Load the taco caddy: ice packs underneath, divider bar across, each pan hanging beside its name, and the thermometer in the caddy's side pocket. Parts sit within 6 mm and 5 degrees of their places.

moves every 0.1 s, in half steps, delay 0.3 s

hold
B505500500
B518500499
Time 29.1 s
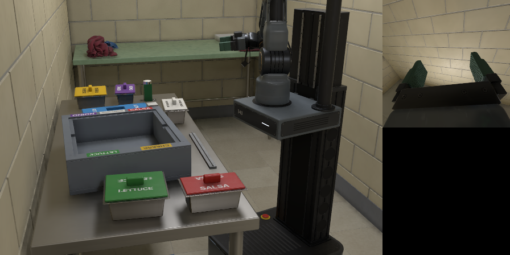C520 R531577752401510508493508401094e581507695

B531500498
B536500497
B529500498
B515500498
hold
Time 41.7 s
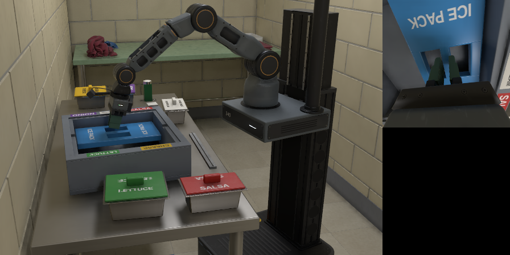C520 R429632622475597492469500595007e508539651

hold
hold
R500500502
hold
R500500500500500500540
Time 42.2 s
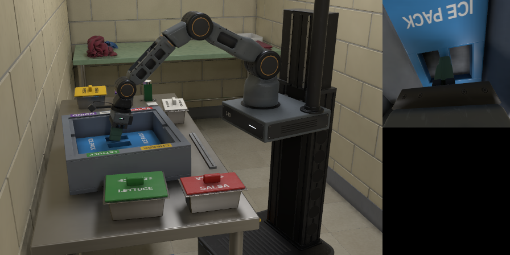C520 R429643622475597492469500595000e505545649

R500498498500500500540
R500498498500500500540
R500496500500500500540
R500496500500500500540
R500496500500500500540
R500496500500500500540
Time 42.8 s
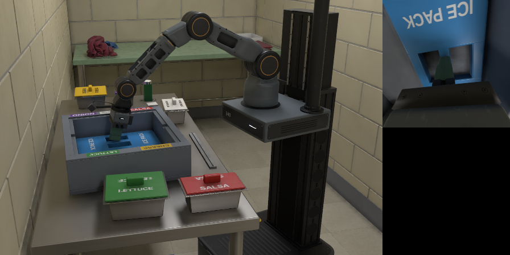C520 R429643622475597492469500595000e505545649

R500486500
R500470500
R500446500
R500424502
R496416524
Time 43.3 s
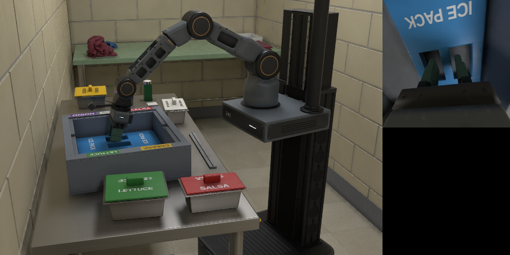C520 R429641622475597492469500595041e505544650

R493418552
R489438579
R487460599
R486480609500498498500
R485492615
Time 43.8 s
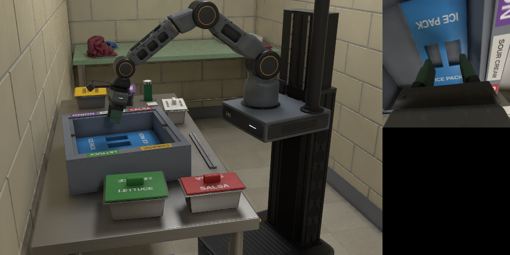C520 R428623627475596492469500595054e511534654

R486498613
R486498613
R486500613502498500500
R485500615
R486500613
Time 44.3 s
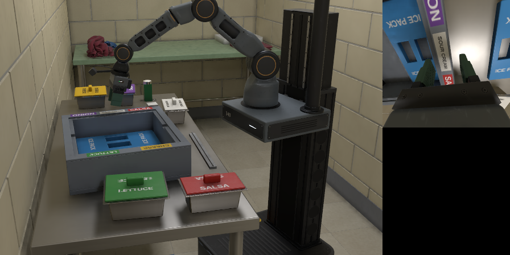C520 R425617655476597492468500595054e511531667

R486500613500500500500
R486504613
R486508611
R486522607500498500500
R489536597
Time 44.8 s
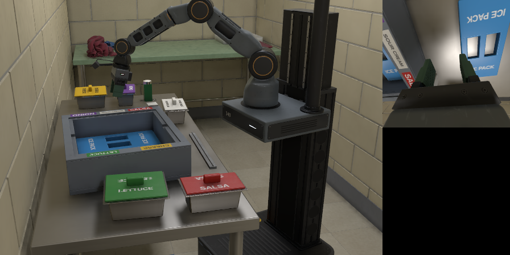C520 R421617685476597492467500594054e509534680

R491548574
R494552548
R496548524
R499538510
R500520504
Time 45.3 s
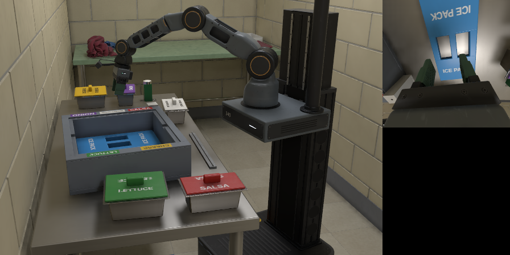C520 R418624711477597491466500594054e504544693

R500508500
hold
hold
hold
R496518500
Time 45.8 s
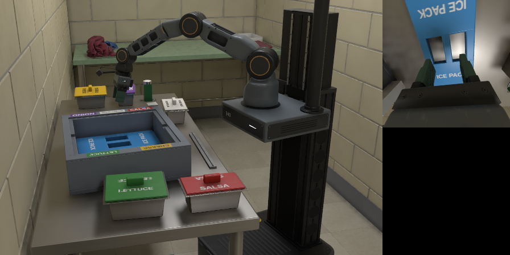C520 R417632714476597492466500594054e502550695

R490538499500502500500
R486560497
R482568496500502500500
R484566497500502500500
R486556497
R490540497
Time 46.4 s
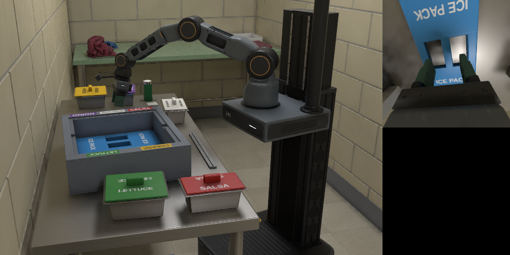C520 R415639714476597492467500594054e500555695

R494528497
R496514498
hold
hold
hold
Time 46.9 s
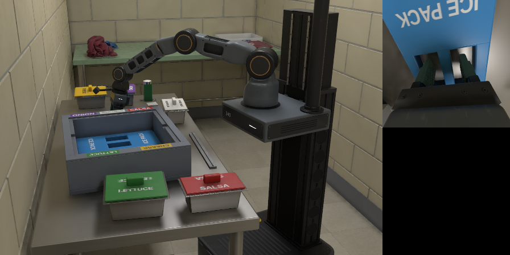C520 R412652713476597492468500595054e496567695

R500500500500500500460
R500500500500500500460
R500500500500500500460
R500500500500500500460
R500500500500500500460
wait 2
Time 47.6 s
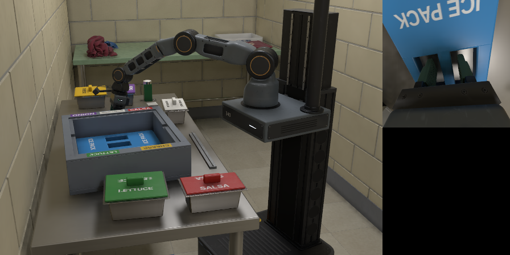C520 R412652713476597492468500595041e496567695

hold
R500488500
R500468498
R501440494
R501418488
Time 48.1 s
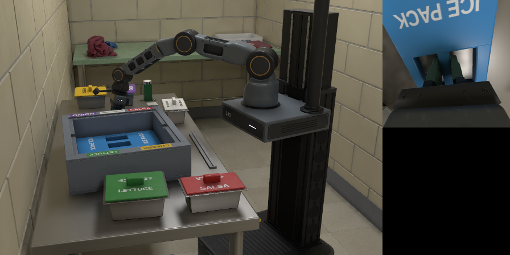C520 R411652713476597492468500595022e496567695

R506402474
R510398457
R514402437
R520416417
R521432407
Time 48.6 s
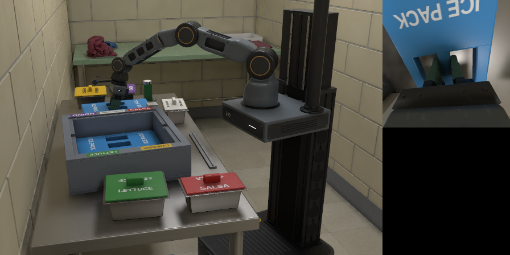C520 R412639710476597492468500595022e498556693

R523446400
R524456392500500500500
R526466390
R526472388
R526478388
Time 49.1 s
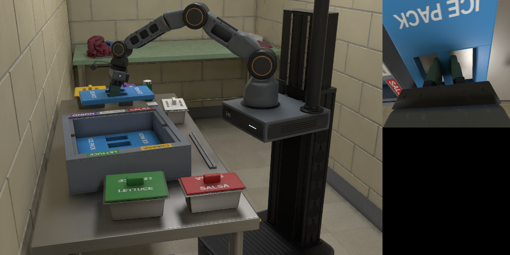C520 R417620689476597492468500595022e506538682

R526484388
R526490388
R526492388
R526494388500500498500
R527494386
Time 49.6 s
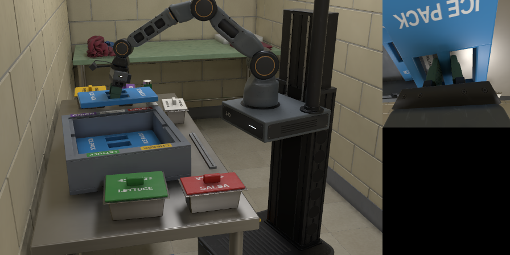C520 R425614657476597492469500595022e513529667

R527494386
R526494388
R526496390
R526498390
R526498388
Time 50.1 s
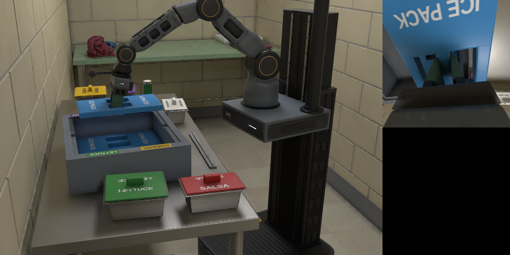C520 R431614630477597493469500595022e515529656

R526500390
R526502392
R523504404
R519504419
R515508443
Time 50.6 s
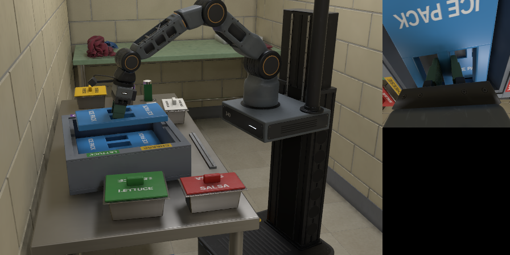C520 R438615598477597493469500595022e516535640

R509510463
R506508480
hold
R502494500
R502492502500502500500
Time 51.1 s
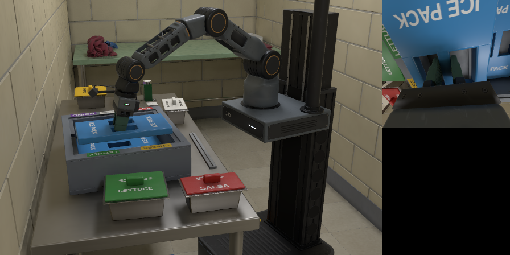C520 R442618582477597492469500595022e517540633

hold
R502494500500500500500
hold
hold
hold
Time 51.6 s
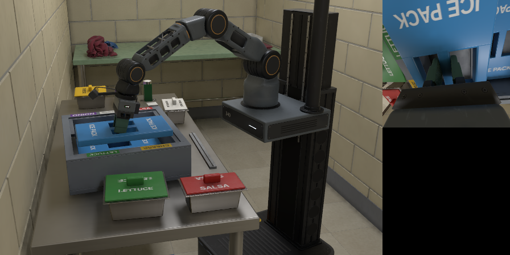C520 R442619581477597492469500595022e516541633

R502510502
R504530504498500500500
R504552504
R502562502
R502572500
R502570500
R502558500
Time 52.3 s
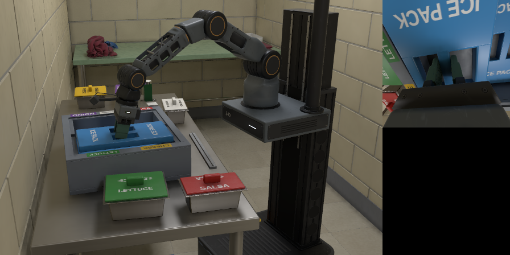C520 R442625581476597491469501595022e515543632

R502544502
R502532502
R502522502
R502514500
R502508500
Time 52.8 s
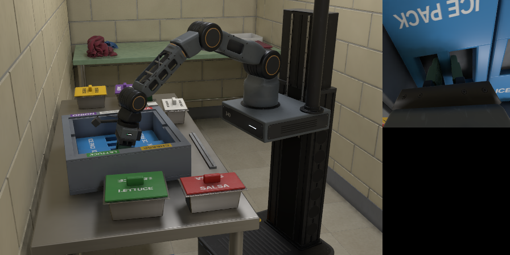C520 R442644581476597491469501595022e511553629

R502502500
hold
hold
hold
hold
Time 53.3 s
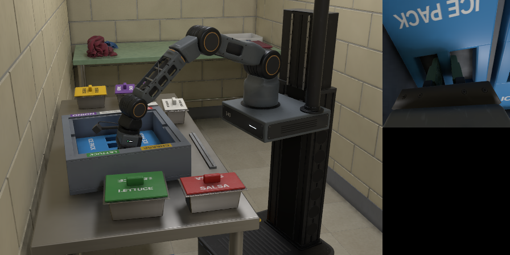C520 R442648581476597492469501595022e511555629

R500502500500500500528
hold
R500500500
hold
R500498500
R500494500
R500482500
R500466500
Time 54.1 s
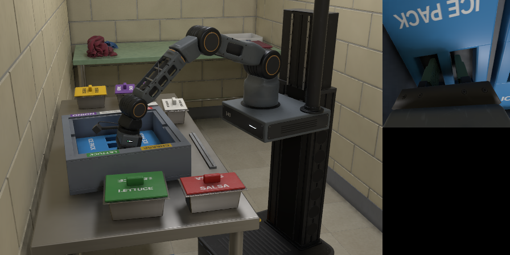C520 R442648581476597492469501595040e511555629

R502442500
R506424503500496502500
R516408503500488502500
R528402505500480502500
R539410508500472502500
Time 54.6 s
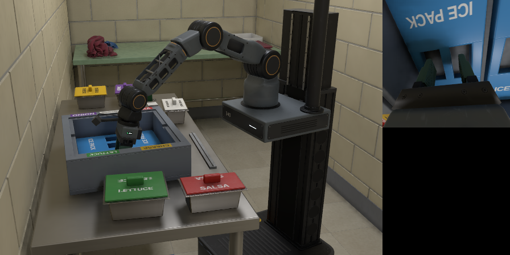C520 R443639581476597491469501595050e512551630

R547428510500466504500
R551448511500462504500
R553462509498462504500
R551472509498462502500
R551478511498462502500
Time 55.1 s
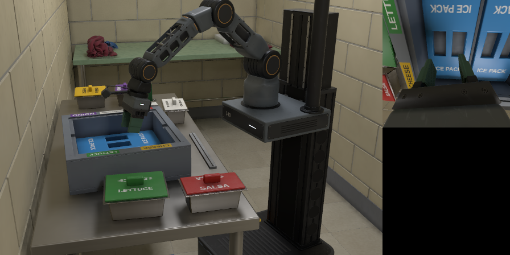C520 R453616583476596484445500583050e524530637

R551486511498462504500
R553490509498462504500
R555494509498462502500
R553496509498462502500
R551498511498462502500
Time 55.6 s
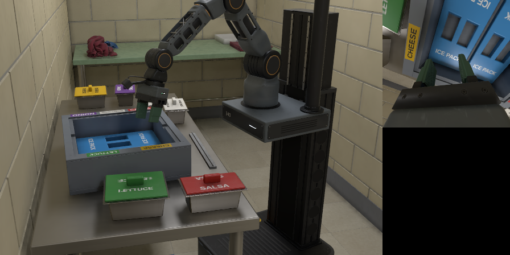C520 R466611586479595475422499562050e532521643

R553498511498462502500
R555498511496462502500
R553500509496462502500
R553500511496462502500
R553500511496462500500
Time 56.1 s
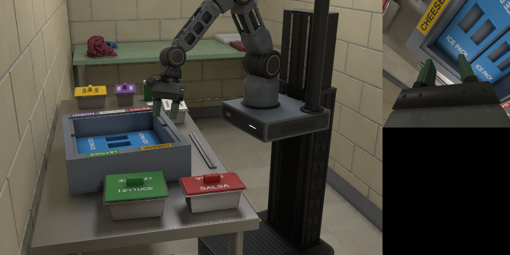C520 R480610588487594467405498532050e539515648

R555500511496462500500
R555500511496462500500
R555500511496462500500
R553500511496462498500
R555500511496462498500
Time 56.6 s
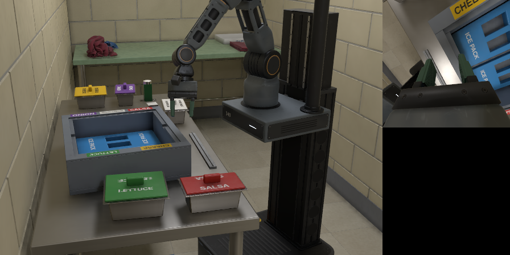C520 R495610591498592461400497498050e545512652

R555500511496462498500
R555498513498462498500
R555500513498462498500
R553500513496464496500
R549500511496466496500
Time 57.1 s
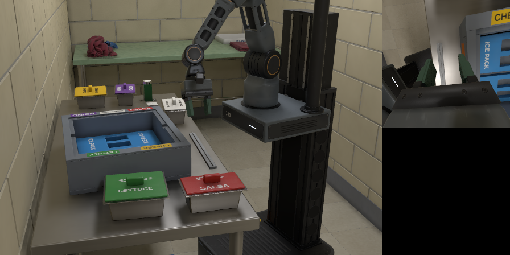C520 R509610594513591460407497464050e549510656

R541500510498470496500
R535500507500474498500
R526500506500482498500
R518500506500488498500
hold
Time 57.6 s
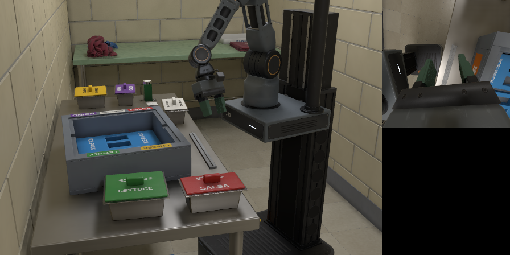C520 R522610597526589464422498438050e553508657

R502500500
hold
hold
B499500497
B497500487
B495500471
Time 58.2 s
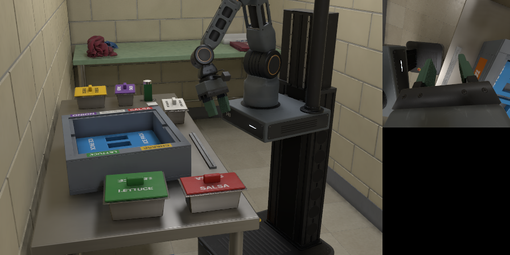C520 R525610598530589466426499432050e553508657

B492500455
R498500502 B490501443
B488501434
B487501428
B486501425
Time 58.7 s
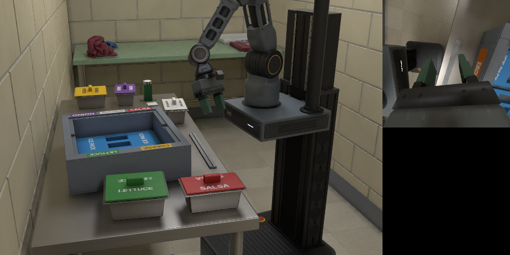C520 R520610605527589464420499439050e554508660

B486501426
B486501429
B488501436
B490501446
B492500458
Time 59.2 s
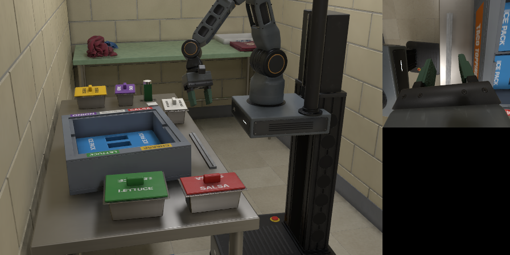C520 R508610629515589457406499465050e557508673

B495500473
B498500488
R500500498
hold
hold
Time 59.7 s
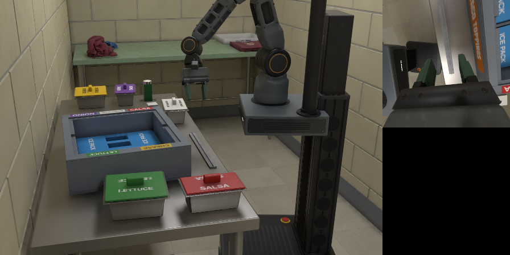C520 R505610640509589456403499478050e559508678

hold
R503514494
R503532486
R506550480
R506560476
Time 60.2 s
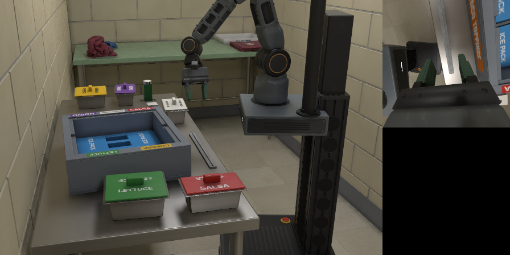C520 R505610640509589456403499478050e560508678

R509572471500498500500
R511582465
R511588463
R511588465500500500500
R509580467
